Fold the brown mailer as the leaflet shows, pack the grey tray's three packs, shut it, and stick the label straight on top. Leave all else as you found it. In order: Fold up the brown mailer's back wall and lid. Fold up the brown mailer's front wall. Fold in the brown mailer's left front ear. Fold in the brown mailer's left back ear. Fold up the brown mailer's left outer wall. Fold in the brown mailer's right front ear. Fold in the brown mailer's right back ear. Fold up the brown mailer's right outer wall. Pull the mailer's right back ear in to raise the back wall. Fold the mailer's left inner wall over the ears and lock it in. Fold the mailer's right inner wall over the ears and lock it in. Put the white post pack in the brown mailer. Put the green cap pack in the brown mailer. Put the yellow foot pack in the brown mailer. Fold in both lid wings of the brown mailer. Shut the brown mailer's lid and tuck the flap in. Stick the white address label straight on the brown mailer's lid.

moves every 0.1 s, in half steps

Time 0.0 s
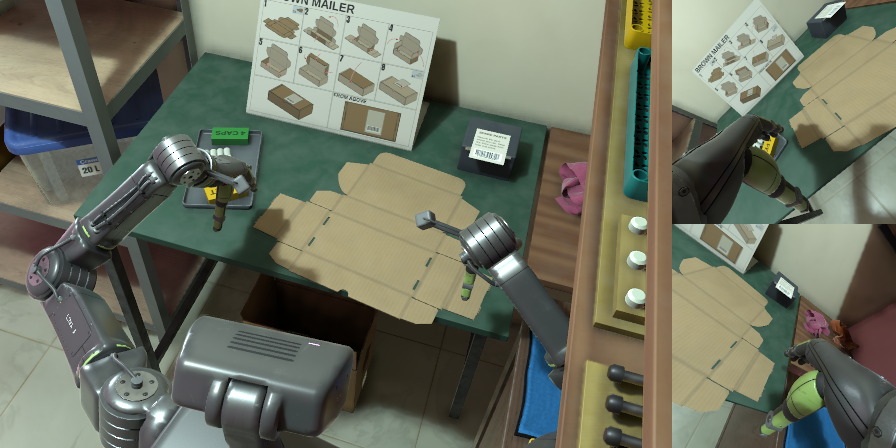C548 R565731429500600499545500589096t515488623i521606624m504606625r487607622l472604602e595717351 L455733467501600500455501411096t515512623i521394624m504394625r487393622l472396602e387729420

R500498498 L500498498
B500504502
B501514506
L498498498 B501527511
B502540515
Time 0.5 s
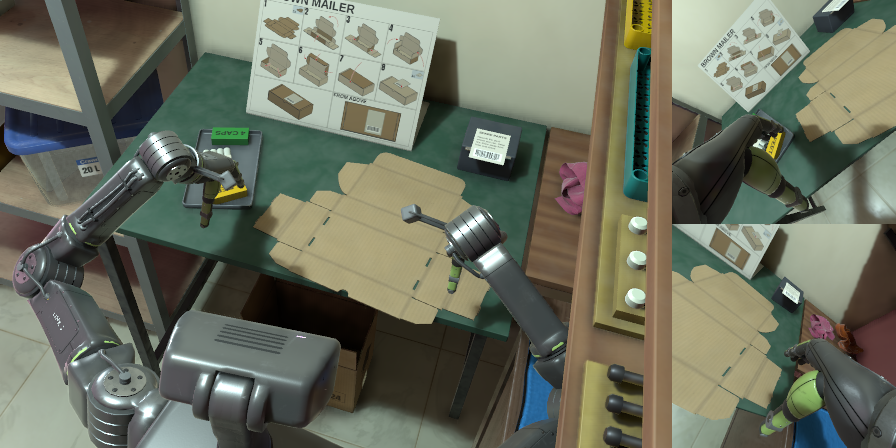C548 R557732434500600500543500590096t515488623i521606624m504606625r487607622l472604602e590717356 L445732470500600500457501410096t515512623i521394624m504394625r487393622l472396602e381729421

B502549519
R494496500 B502553521
B501552520
B501548519
B502540516
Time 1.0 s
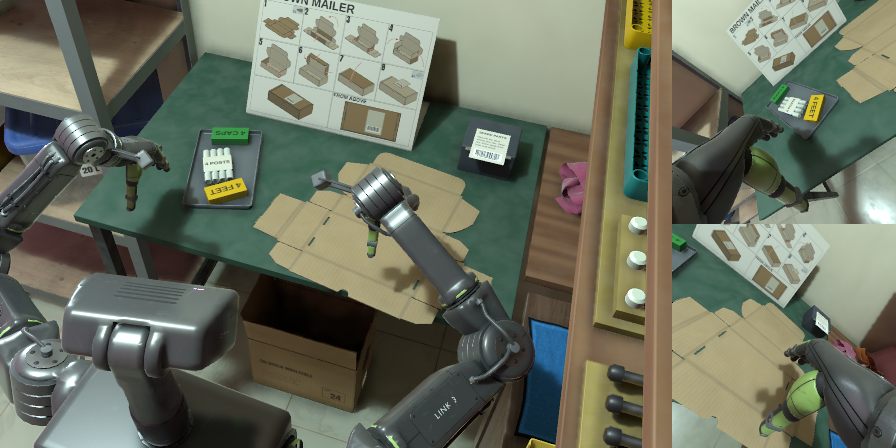C548 R522731453501600499536500593096t515488623i521606624m504606625r487607622l472604602e562717377 L408733481501600500464501407096t515512623i521394624m504394625r487393622l472396602e349729426

B502529512
B501517507
R508500496
hold
hold
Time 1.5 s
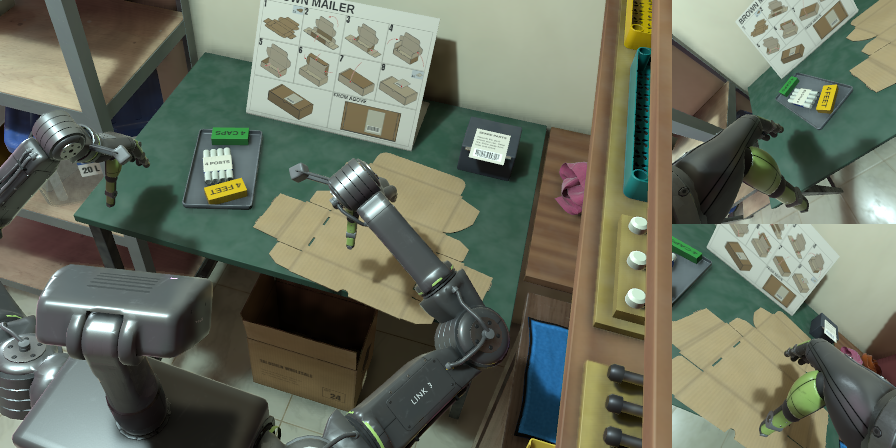C548 R516731457500600500535500594096t515488623i521606624m504606625r487607622l472604602e554717383 L401732482501600500465501406096t515512623i521394624m504394625r487393622l472396602e340729428

hold
hold
hold
hold
hold
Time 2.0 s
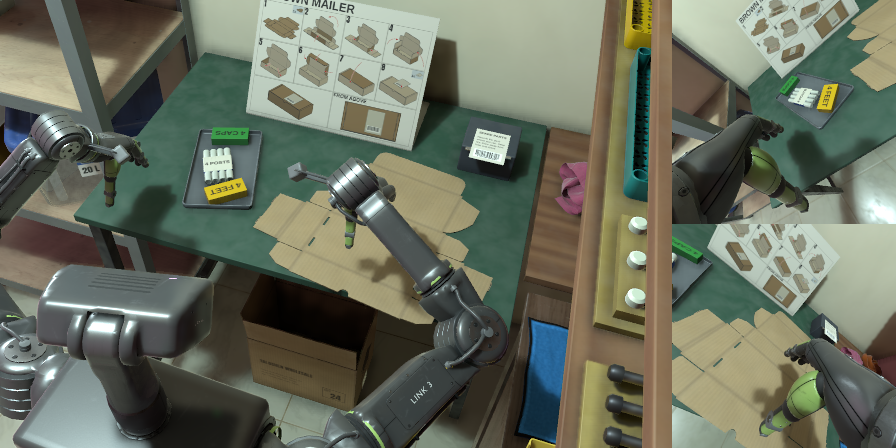C548 R515731457501600499534500594096t515488623i521606624m504606625r487607622l472604602e553717384 L400733483501600500466500406096t515512623i521394624m504394625r487393622l472396602e339729428

hold
hold
R500500498 L500498498
Re502496498 Le496492496
Re502492498 Le492488492
Re504490496 Le492486492
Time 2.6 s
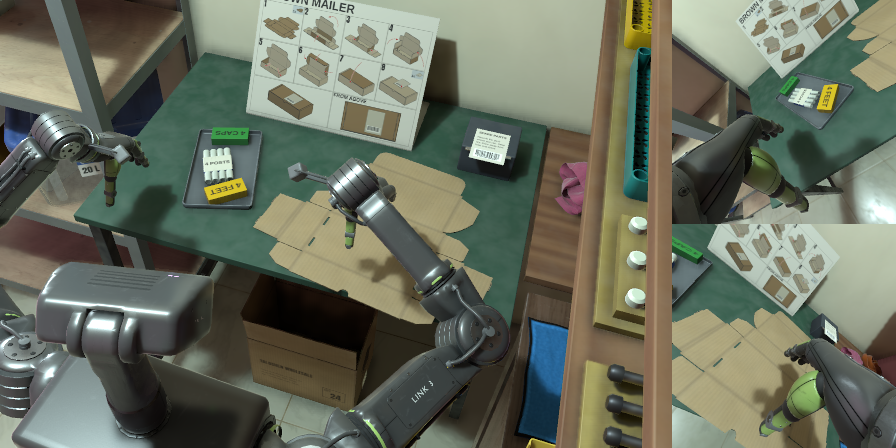C548 R515731458501600500534500594096t515488623i521606624m504606625r487607622l472604602e554716383 L400733483501600500466501406096t515512623i521394624m504394625r487393622l472396602e338728427

Re504492496 L502500498e492484490
Re504490496 Le492482490
Re504486494 Le488478488
R500502496e504488494 L500500496e490478488
Re504484494 Le488472486
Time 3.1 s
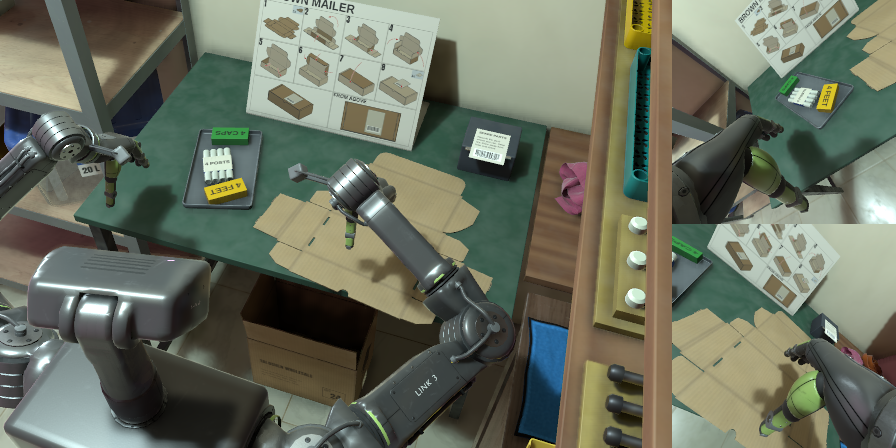C548 R515732457501600499535500594096t515488623i521606624m504606625r487607622l472604602e555713382 L400733483501600500466500406096t515512623i521394624m504394625r487393622l472396602e336722424

Re504482494 Le488470486
Re504484494 Le490472486
Re504482494 Le490468486
Re504480492 L502498496e490464486
R502500496e504480492 Le490464486
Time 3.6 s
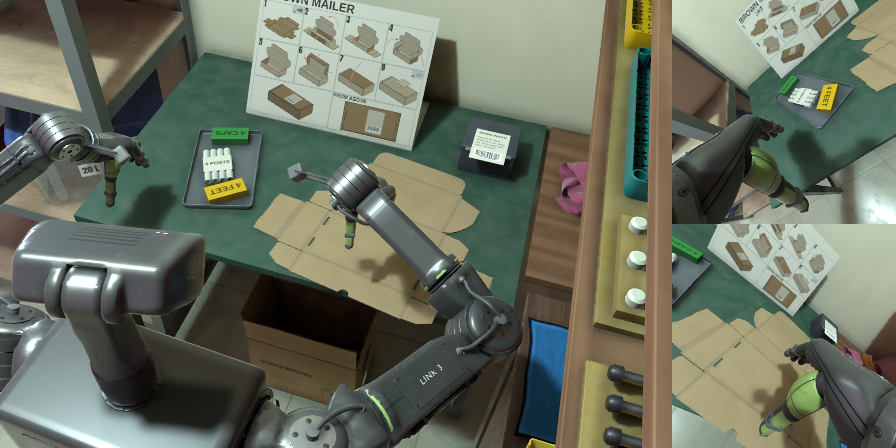C548 R515732458501600499535500594096t515488623i521606624m504606625r487607622l472604602e556707380 L400733483501600500466500406096t515512623i521394624m504394625r487393622l472396602e333713420

Re504480492 Le492464488
R500498496e502480494 Le492466490
Re502482494 Le494470490
Re500480494 Le496468490
Re500478492 Le496464490
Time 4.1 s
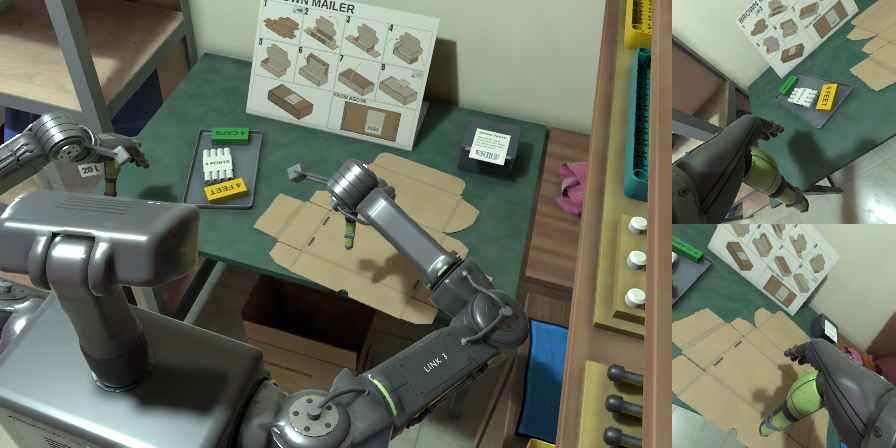C548 R515732458501600499535500594096t515488623i521606624m504606625r487607622l472604602e557702378 L400733483501600500466501406096t515512623i521394624m504394625r487393622l472396602e331703417

Re500478492 L500498496e496464492
Re500478492 Le496466492
R500498496e500480494 Le498472496
Re500484496 Le500478498
Re500488496 L502496496e500482498
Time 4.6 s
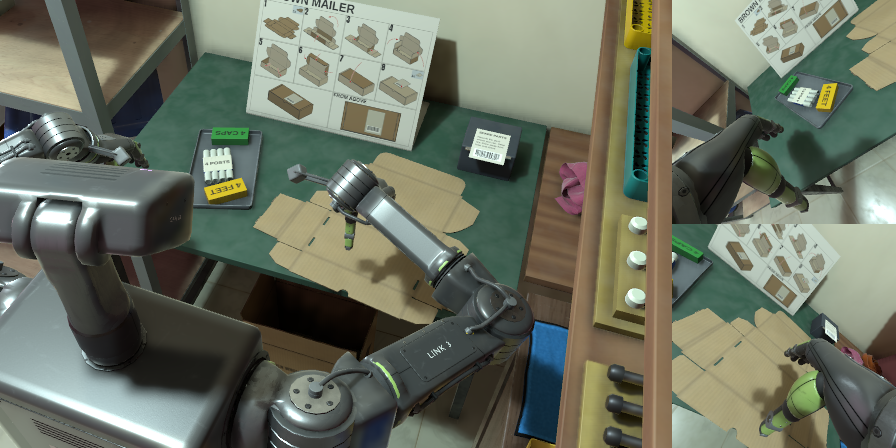C548 R515732457501600500535500594096t515488623i521606624m504606625r487607622l472604602e557696377 L400733483500600500466500406096t515512623i521394624m504394625r487393622l472396602e330695415

Re500488496 Le500484498
R502496496
Re500494498 Le502492500
hold
hold
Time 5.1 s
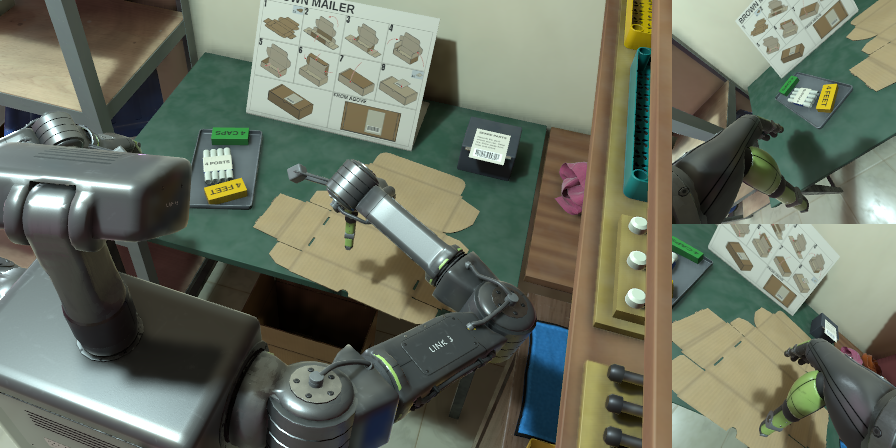C548 R515731457501600500535500594096t515488623i521606624m504606625r487607622l472604602e556694376 L400733483501600501466501406096t515512623i521394624m504394625r487393622l472396602e330691415

hold
hold
hold
hold
Li501500500r500516501l500505502
Li502500500m501500500r500543492l502529507
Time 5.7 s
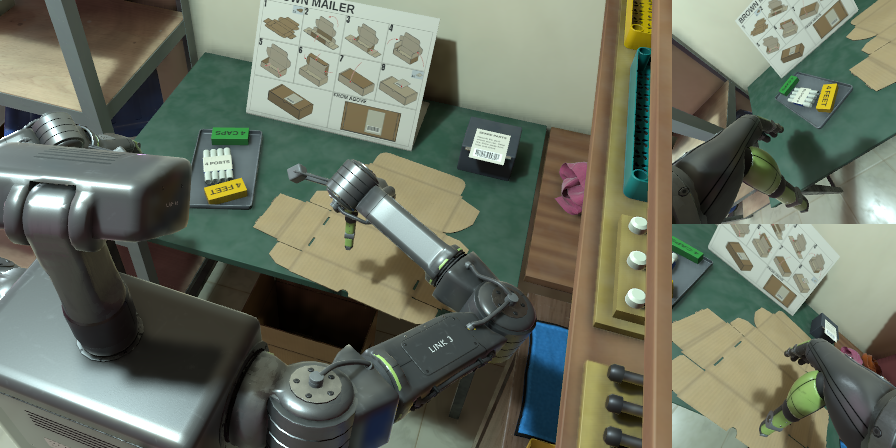C548 R515731457501600500535500594096t515488623i521606624m504606625r487607622l472604602e556694376 L400733483501600500466501406096t515512623i522394624m504394625r487403623l472399604e330691415

Li502500500m502500500r502562465l506558491
Lr503548448l507558463
Ll505533455
Ll501507467
Ll500500489
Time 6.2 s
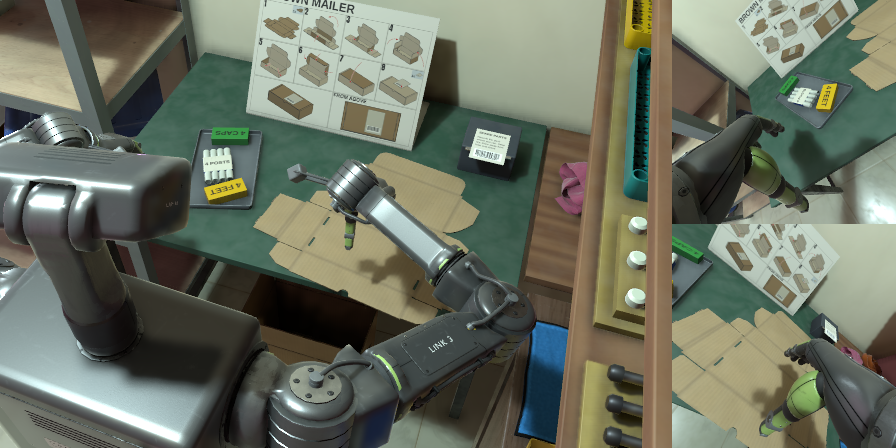C548 R515731457501600500535500594096t515488623i521606624m504606625r487607622l472604602e556694376 L400733483501600500466501406096t515512623i523394624m506394625r490461570l479461563e330691415

Lr500499495l500500495
hold
Ri501500500m501500500r500484501l500495502
Ri502500500r500456492l502471507
Ri502500500m502500500r502438465l506442491
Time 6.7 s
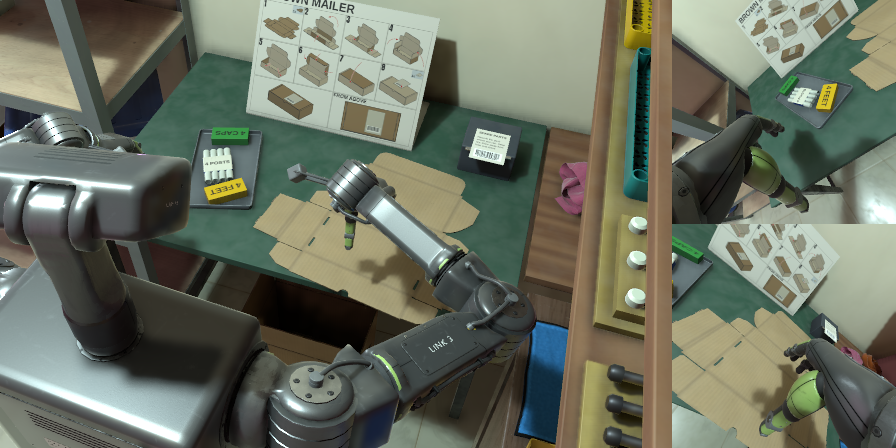C548 R515731457501600500535500594096t515488623i522605624m505606625r487575619l473586608e556694376 L400733483500600500466501406096t515512623i523394624m506394625r490460566l478461560e330691415

Rr503452448l507442463
Rr502478457l505467455
Rr501497480l501493467
Rr500500495l500500489
Rr500500498l501500498
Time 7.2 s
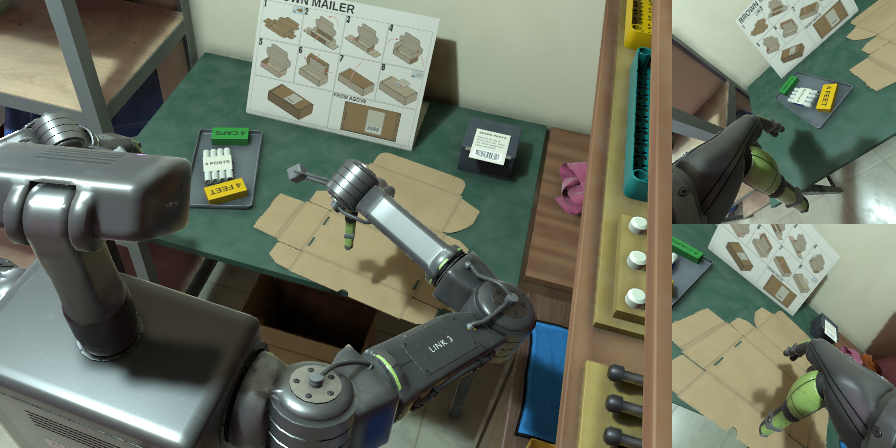C548 R515731457501600500535500594096t515488623i523606624m506606625r490540569l479539562e556694376 L400733483501600500466501406096t515512623i523394624m506394625r490460566l478461560e330691415

R500498498500500502500r500501497l500500498
R496500496500500506500r500501497l500500498
R492502494498500510500r500500498
R486504494498502516500r500500499l500500499e502496498
R480506494496504522500e504492498
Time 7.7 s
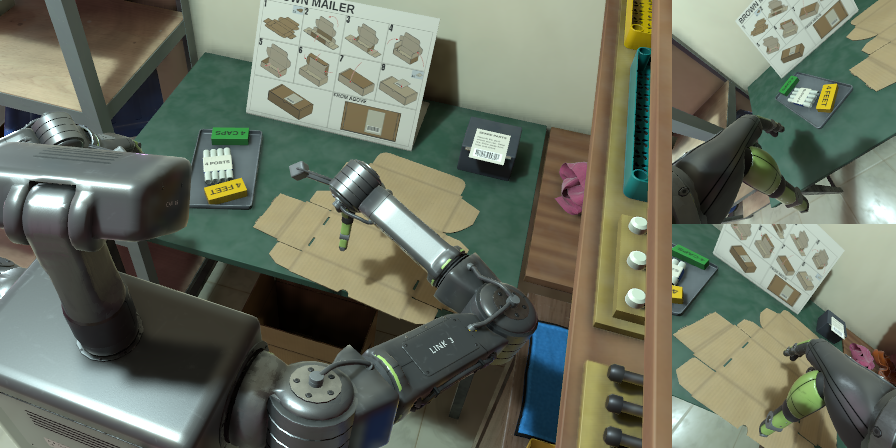C548 R512732457491600498536505593096t515488623i523606624m506606625r490540566l478539560e557694375 L400733483501600500466501406096t515512623i523394624m506394625r490460566l478461560e330691415

R474504492496506528500e504496496
R468504490496508534500e504500494
R462500488494512540500e506498492
R458498486490514546500e506498492
R456490486490516552500e508500488
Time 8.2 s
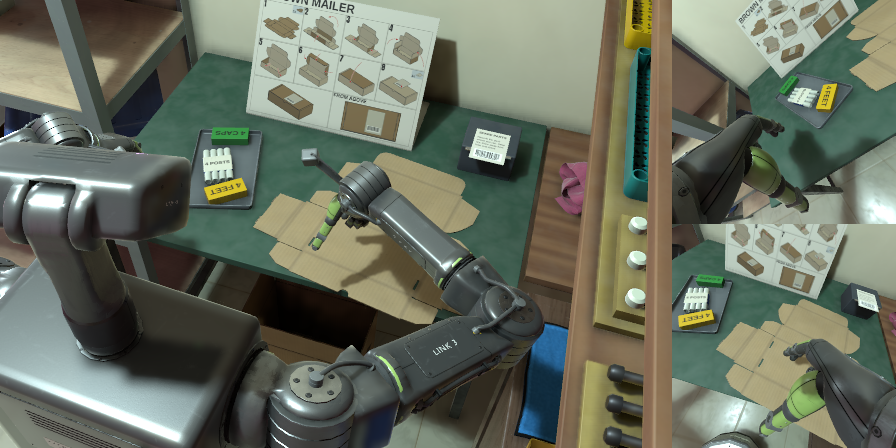C548 R500733454455589495539525589096t515488623i523606624m506606625r490540566l478539560e558693373 L400733483501600500466501406096t515512623i523394624m506394625r490460566l478461560e330691415

R454484488488520556500e508498488
R454474490485524562500e508498488
R456466494483528566500e510498486
R462456498481532570500e510498486
R470444504477536574500e510498484
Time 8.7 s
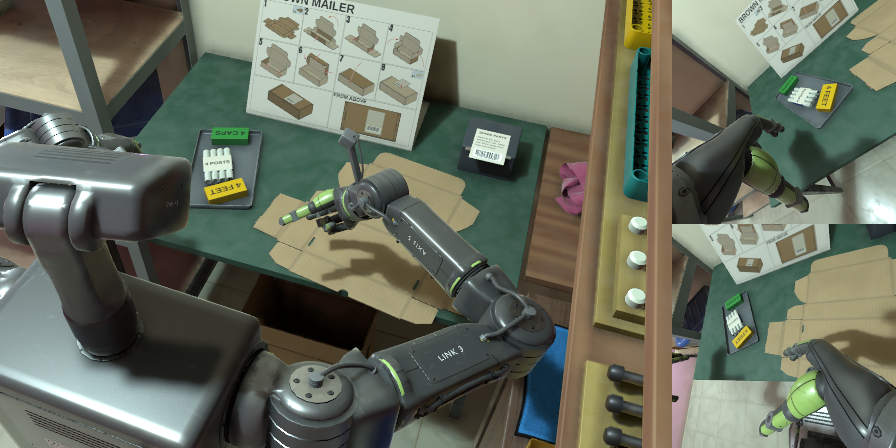C548 R486722454411545503534561571096t515488623i523606624m506606625r490540566l478539560e561692369 L400733483501600500466501406096t515512623i523394624m506394625r490460566l478461560e330691415

R482436512473540576500e510496484
R496430520469542580500e512496480
R510426526467546584500e510498482
R528426534465548586500e512498478
R548432540461550588500e510500480
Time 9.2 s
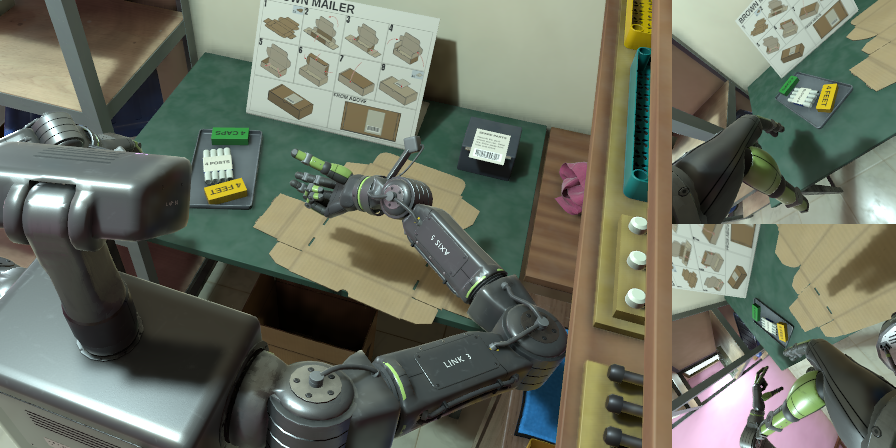C548 R488700463412477541494592539096t515488623i523606624m506606625r490540566l478539560e564691364 L400733483500600500466501406096t515512623i523394624m506394625r490460566l478461560e330691415

R568438543459552590500e510498480
R584448543459554590500e510496480
R600462543457554592500e510498478
R612480539457554592500e508498482
R622498531457554592500e508498480
